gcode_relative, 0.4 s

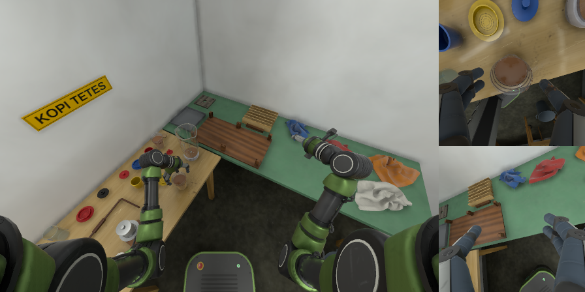R 527 -365 365, 63 -25 -73, -59 -77 -25, 105, tips 0 -62 146, 12 61 146, -12 61 146. L 518 218 117, 0 -1 -100, 58 -81 1, 94, tips 0 56 146, 12 -55 146, -12 -54 146. Base. Head 0 52. Camera 108 0 896, 62 0 -78, 0 -100 0

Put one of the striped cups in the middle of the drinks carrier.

T1 G91 G1 X0.0 Y0.0 Z0.0 A0.0 B0.0 C0.0 S106.0
T2 G91 G1 X-0.2 Y-0.2 Z-17.2 A0.0 B0.0 C0.0 S78.4
T2 M100 (thumb) 0.0 -5.4 0.0
T2 M100 (index) 0.0 5.4 -0.1
T2 M100 (middle) 0.0 6.3 -0.1
